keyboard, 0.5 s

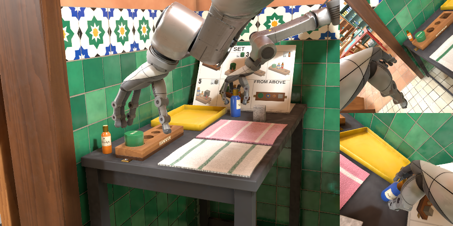R 249 304 1521, 0 100 0, -90 0 44, 55, tips 13 15 134, 25 86 135, 7 87 135, -11 44 72. L -59 208 828, 0 100 0, 79 0 -61, 104, tips 9 10 133, 25 -112 135, 6 -113 135, -11 -113 131. Base. Camera 1186, -1 22 98, 100 4 0

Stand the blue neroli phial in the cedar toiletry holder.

R> x17 thumb 2 7 0 index 0 -9 0 middle 0 -9 0
